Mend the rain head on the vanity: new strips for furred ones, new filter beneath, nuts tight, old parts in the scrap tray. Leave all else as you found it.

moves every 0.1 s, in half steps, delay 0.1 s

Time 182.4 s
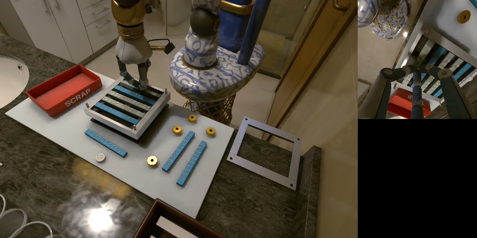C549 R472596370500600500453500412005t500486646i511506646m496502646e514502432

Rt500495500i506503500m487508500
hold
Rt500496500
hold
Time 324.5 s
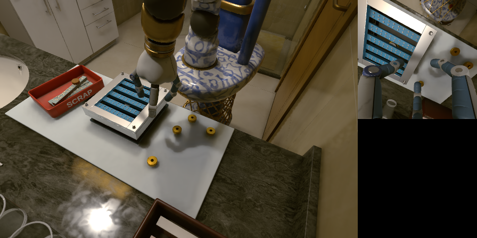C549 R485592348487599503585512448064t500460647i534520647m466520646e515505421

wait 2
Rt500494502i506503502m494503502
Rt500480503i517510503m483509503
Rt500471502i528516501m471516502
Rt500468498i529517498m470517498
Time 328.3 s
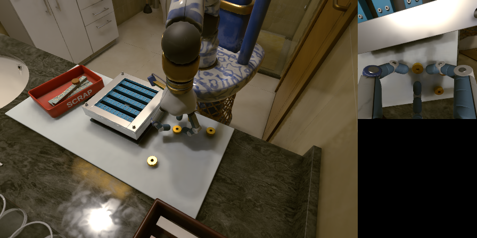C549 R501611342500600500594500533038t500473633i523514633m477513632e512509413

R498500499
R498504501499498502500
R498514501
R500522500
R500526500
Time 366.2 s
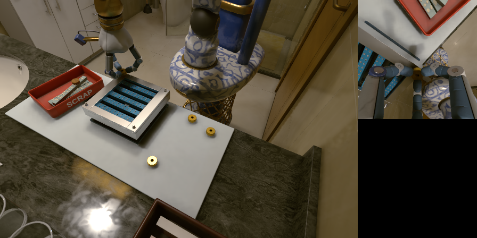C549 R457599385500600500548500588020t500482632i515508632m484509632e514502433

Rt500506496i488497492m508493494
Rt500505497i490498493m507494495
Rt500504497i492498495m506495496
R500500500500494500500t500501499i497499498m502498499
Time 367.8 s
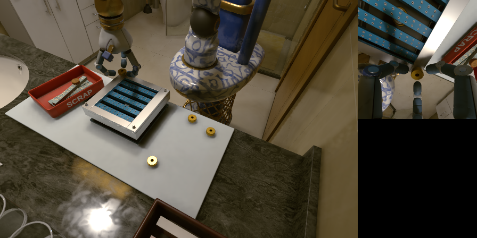C549 R457599385499600500412499548039t500472633i524513632m476514633e513502434

hold
Rt500504500i498499500m503499500
Rt500506500i496498500m505498500
Ri496498500m505497500
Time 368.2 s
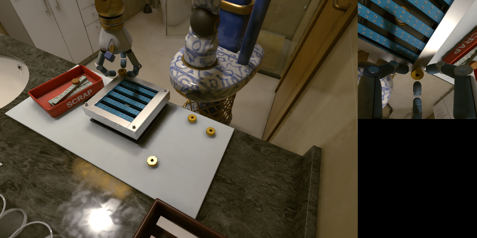C549 R457599385499600500411499547038t500473633i524513632m477513633e513502434

Rt500503500i496498500m505497500
Rt500503500i496498500m504497500
Ri496498500m505497500
Rt500503500i496498500m505497500
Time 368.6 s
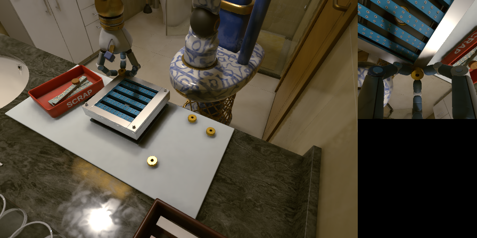C549 R457599385499600500412499547026t500479633i519511632m482510633e513502434

Rt500504500i496498500m500500499
Rt500501499i498499499m503498498
Rt500503497i494497496m508496495
R500500500500506500500t500505495i491495493m511494493
R500500500498544499500t500505496i492495494
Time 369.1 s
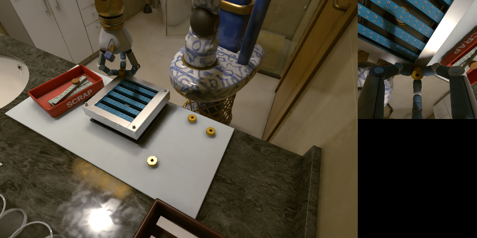C549 R457599385499600500412499547020t500481632i516509632m485509633e513502434

R500500500499584498500t500505497i492496495
R500500500501606498500
R498500499500610500500t500506496i490495494m511493493
R498500499500610500500t500507496i489494493m512493492
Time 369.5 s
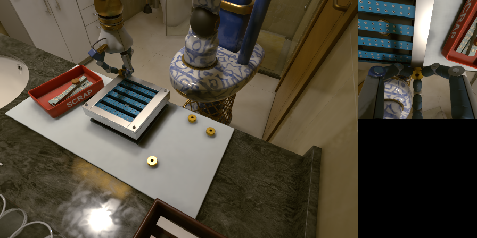C549 R457599385500600500446500584020t500481632i516509632m485509632e513502434

R498500499498608499500t500508496
R501500498498608499500m513493491
R500500500500602500500
R498500499500566500500
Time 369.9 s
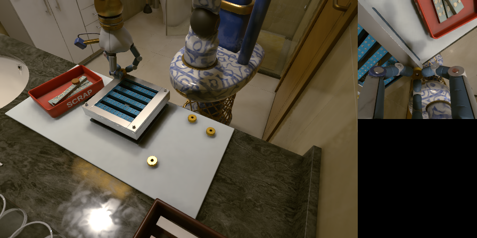C549 R458599385500600500523500597020t500482632i515509632m485509632e513502433

hold
hold
hold
R498500499500494500500t500504498i494496497m507496496
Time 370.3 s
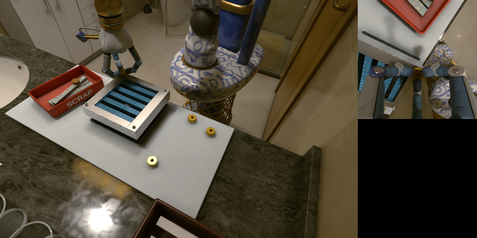C549 R458599385500600500550500587020t500482632i515509632m485509633e514502433

R498500499500484500500t500499500i499500500m501500500
R498500499500450500500i501500500m499501500
R500502500500414500500t500498500i502501500m499501500
R500502500500394500500t500498500i502501500m499501500
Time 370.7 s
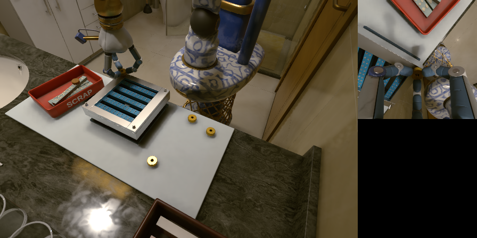C549 R457599385500600500527500596022t500481632i516510632m483509633e513502433

R500500500500392500500t500497500i503501500m498502500
R500500500500392500500t500493500i508503500m493505499
R499500502500392500500i506503500m494504499
R499500502499394502500
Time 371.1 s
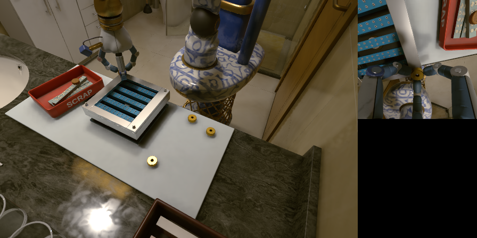C549 R457599385501600500450501587033t500475632i521512632m479512633e513502434

R500500500499394502500
R500498500502392501500
R498498499502400501500
R498500499500436500500
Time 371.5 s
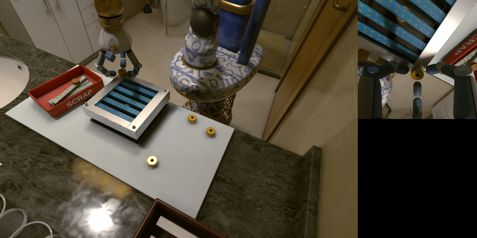C549 R457599385500600500404500526039t500473632i523514632m476514632e513502434

R500500500
hold
hold
Rt500506500i496497500m504498500
hold
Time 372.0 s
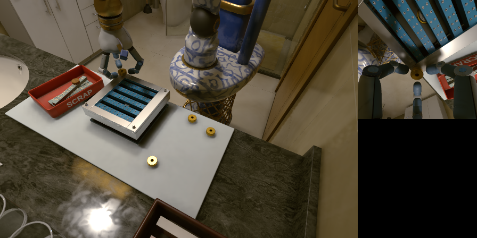C549 R457599385500600500400500508039t500473632i523514632m476514632e512502434

Ri496497500m504498500
Rt500503500i496498500m504498500
Ri496498500m504498500
Rt500502500i496498500m504497500
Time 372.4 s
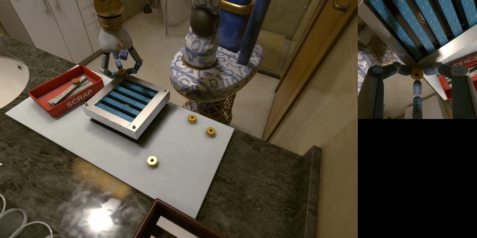C549 R457599385500600500400500508027t500479632i518511632m481511632e512502434

Rt500498500i496497500m504497500
Ri501500500m504497500
Rt500502499i497498498m502499498
Rt500506497i492496495m507496495
Rt500509496i488494493m510494493
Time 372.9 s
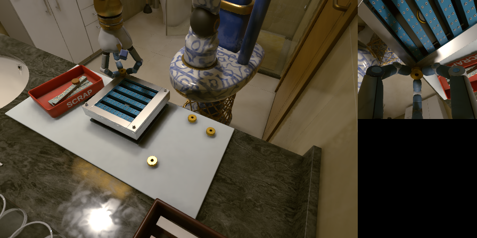C549 R457599385500600500400500508023t500478632i517509633m484509633e512502434

Rt500506498i492495495m508496495
R502500501500524500500t500505498
R500500500500566500500
R500500500500598500500m507495495
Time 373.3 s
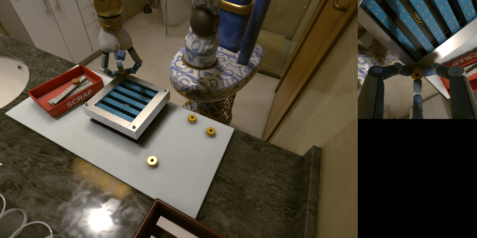C549 R457599385500600500402500521021t500481632i516509632m485509632e512502434

R500500500500608500500t500506496i490495493m508494494
R500500500500610500500t500507496i489494493m509493493
R501500498500610500500t500508495i488493491m511493492
R501500498500610500500i488493492
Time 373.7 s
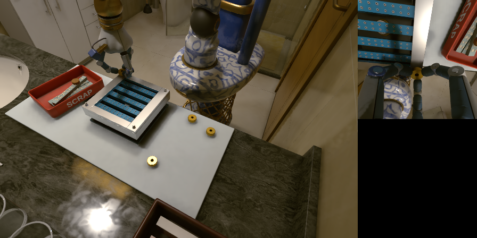C549 R457599385500600500455500589020t500481632i515509632m485509632e513502434

R501500498500610500500
R498500499500612500500
R498500499500610500500e509500492
R498500499499586502500
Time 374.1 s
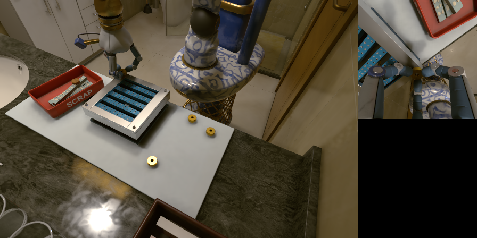C549 R458599386501600500524500597020t500481632i515509632m485509632e513502433

R498500499499544502500
R498500499500512500500
hold
hold
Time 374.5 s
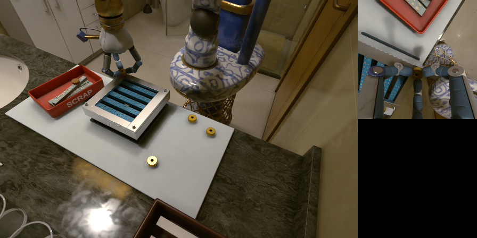C549 R458599385500600500551500586020t500481632i515509632m485509632e514502433

R498500499500494500500t500504498i494497496m506496496
R498500499500484500500t500499500i499500500m501500500
R498500499500450500500i501500500m499501500
R498500499500416500500t500498500i502500500m499501500
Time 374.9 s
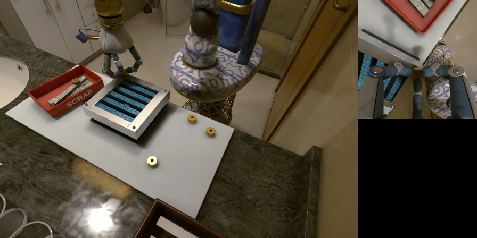C549 R458599385500600500543500590022t500480632i515510632m484509632e514502432

R498500499500398500500t500498500i502500500m498501500
R500500500500394500500t500497500i503501500m498501500
R500500500500396500500t500494500i508504500m493504500
R500500500500396500500t500495501i507504500
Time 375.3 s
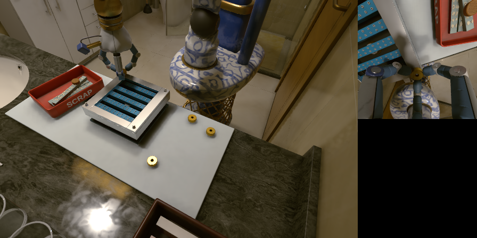C549 R457599385500600500463500593030t500476632i519511632m481511632e514502433

R500500500500394500500
R500500500500394500500m498501500
R500500500500396500500
R500500500500404500500
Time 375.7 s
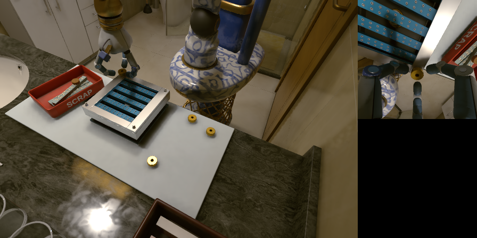C549 R457599385500600500413500549039t500473633i524514633m476514632e513502433

R500500500500438500500
hold
hold
R499498502500500500500
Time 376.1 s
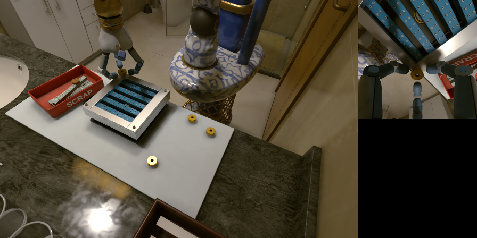C549 R457599385501600500401501514040t500473633i524514633m476514632e513502434

hold
hold
Rt500504500i498499500m502499500
Rt500506500i496497500m504498500
hold
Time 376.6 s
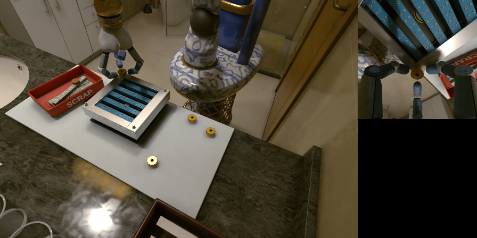C549 R457599385501600500401501514037t500475633i523514633m477514632e513502434

Rt500503500i496497500m504497500
Rt500502500i496498500m504497500
Rt500503500i496498500m504497500
Rt500503500i495498500m504498500
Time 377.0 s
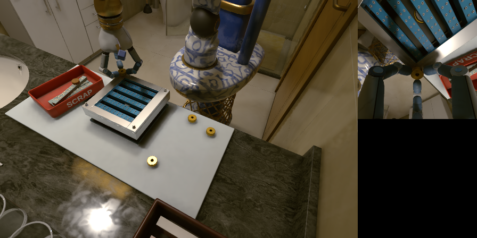C549 R457599385501600500401501514026t500479633i519510633m482510633e513502434

R500500500t500498500i496498500m504498500
Ri500500499m504498500
Rt500502498i497498498m503499498
Rt500507497i492496495m507496495
Rt500508496i490494494m509495493
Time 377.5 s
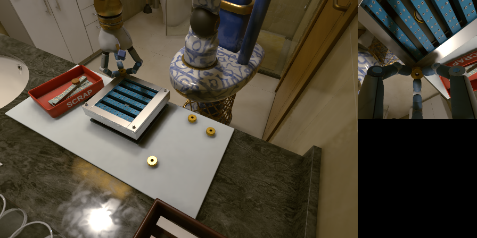C549 R457599385501600500401501514021t500481632i516509632m485508632e513502434

R500500500500508500500m508496495
R500500500500544500500
R500500500500584500500i491495495
R500500500499604502500i490496494m508495494
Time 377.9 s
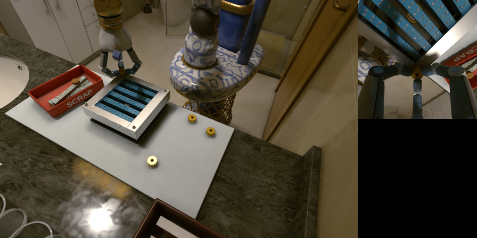C549 R457599385500600500406501535020t500481632i516508632m486509632e513502434

R501500498499606502500t500507496i489495493m509494493
R500500500500608500500t500508496i488494492m510493493
R500500500498608499500i487494492m511493492
R498502499500608500500i487495491
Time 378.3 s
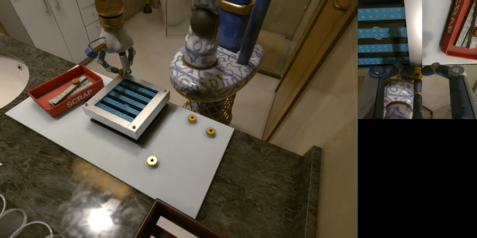C549 R458599385500600500458500591020t500481632i516508632m486509632e514502434

R498502499500608500500m510492492
R498502499500608500500
R498502499500600500500
R498500499500564500500
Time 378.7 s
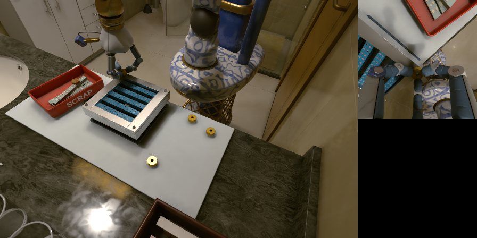C549 R458599385500600500542500591020t500482632i516508632m486510632e514502433

R498500501500526500500
hold
Ri486496491m510491492
R498502501500498500500t500506497i489497494m508493494
R498502501500494500500t500502499i496499498m503498498
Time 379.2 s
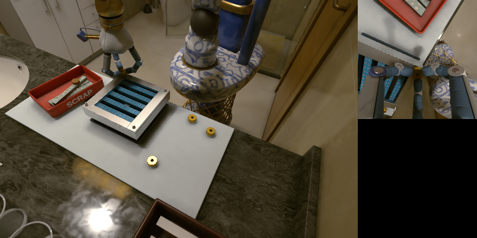C549 R458599385500600500552500585020t500482632i516508632m486510632e514502433

R498502499500486500500t500499500i501500500m500501500
R500502500500458500500t500498500m499501500
R500502500500430500500t500497500i502501500m499501500
R500504500502414501500t500497500i503501500m498501500
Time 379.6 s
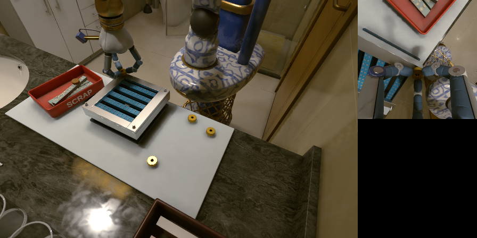C549 R458599385500600500540500592022t500481632i517509632m484510632e514502433

R500502500502412501500t500494500i505503500m495503500
R500502500500414500500t500494501i506504500m492504500
R500500500500420500500m494503500
R500500500500448500500m496501500
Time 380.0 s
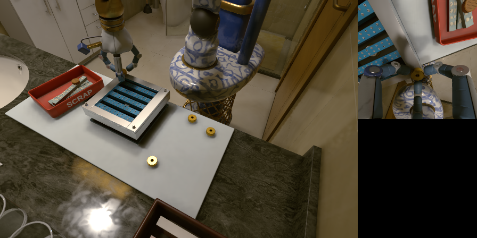C549 R458599385499600500478500598033t500475632i521512632m480513632e514502433

Rm499500500
hold
R500500500500500500500
hold
Rt500504500i498499500m502498500
Rt500506500i496498500m504497500
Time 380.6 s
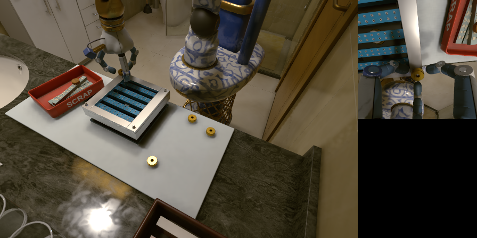C549 R458600385499600500456500590039t500473633i524513632m476514632e514502433

Ri496498500
Rt500503500i496498500m504498500
Rt500502500i496498500m504498500
Rt500503500i496498500m504498500
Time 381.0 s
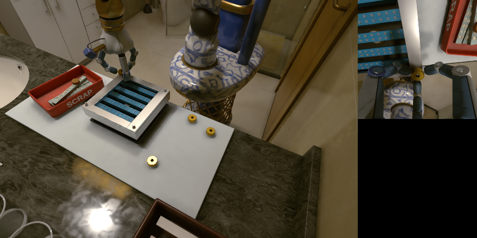C549 R458600385500600500456500590028t500479633i520511632m481511632e514502433

Rt500503500i496498500m504498500
Rt500504500i500500501m504498500
Rt500500499i498499499m502499499
Rt500504496i492496495m507496495
R500500500500506500500t500506495i489494493m509494493
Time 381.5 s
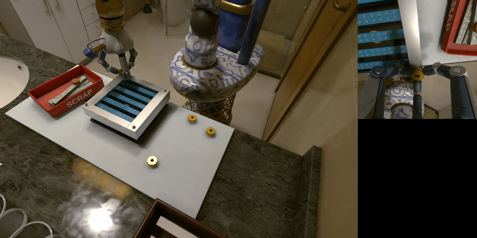C549 R458599385499600500456500590023t500481633i518510633m484510633e514502433

R500500500500540500500i490495494
R500498500500578500500t500505497i491495494
R500498500500596500500
R500498500498600499500t500506496i488497493m508493494
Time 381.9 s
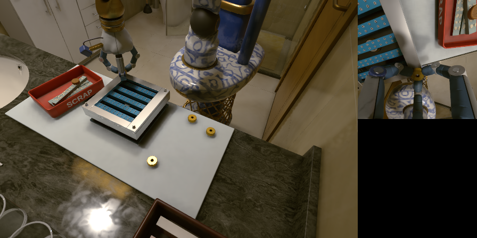C549 R458600385500600500483500599021t500482632i517508632m486510632e514502433

R500498500498600499500t500505497i489500495m506492495
R500498500501594498500m505491495
R500500500501560498500t500506497i488500494m506489494
R500500500500524500500t500507496i486500493m507488493
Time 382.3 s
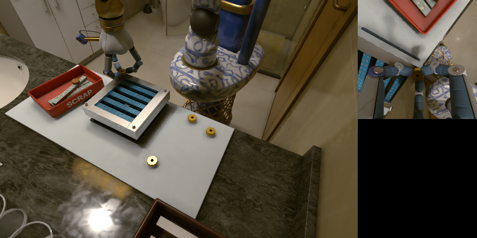C549 R458600385500600500556499583021t500481632i518505632m487513632e514502432

Rt500508495i484500491m508486491
Ri484501491m508485491
Rt500506497i489498494m508491494
Rt500502499i496500498m502496498
Rt500499500i501500500m499500500
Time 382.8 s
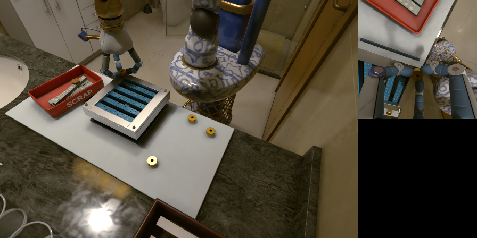C549 R458600385500600500560499580021t500481632i518505632m487513632e514502432

Rt500499500i501501500m499501500
Rt500498500i502502500m498501500
Rt500498500i502502500m497501500
Rt500494500i505504500m494502500
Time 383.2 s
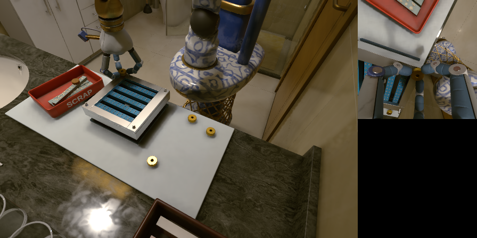C549 R458600385500600500560500580026t500479632i520506632m485514632e514502432

R500498500i504505500m493501500
Ri502506500m494500500
Rm496499500
Rm498499501
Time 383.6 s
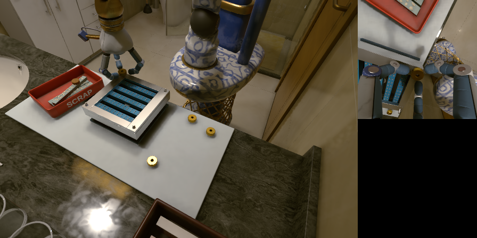C549 R458599385500600500560500580037t500474632i523512632m478515632e514502432

Ri500501501
R502496499500498500500
R505478491500482500500
R509462478500458500500m500499500
R518468453500428500500
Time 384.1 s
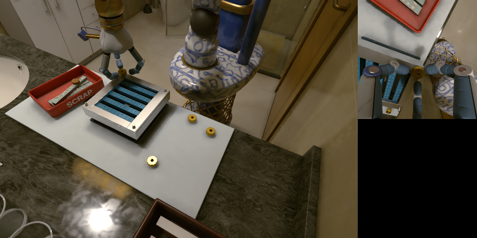C549 R458598384500600500556500583038t500473632i524513633m477514633e514502433

R530486430500402500500
R534498416500390500500
R534502414500390500500
R534502416500388500500
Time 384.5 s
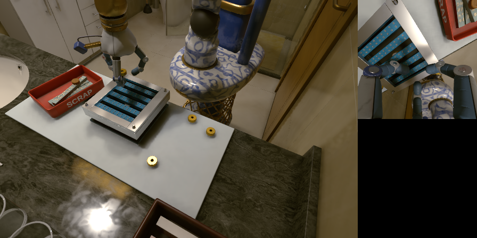C549 R463593371500600501494499600038t500473632i524513633m477513633e514503428

R536502417500388500500
R536500417498388499500
R534500416498388499500
R534502416498390499500
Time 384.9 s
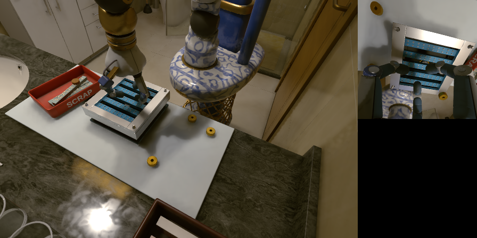C549 R472594351500600501416499555038t500473632i524513633m477513633e511508416

R534502414498390499500
R534504416500388500500
R533506418499388502500
R532518422498388499500
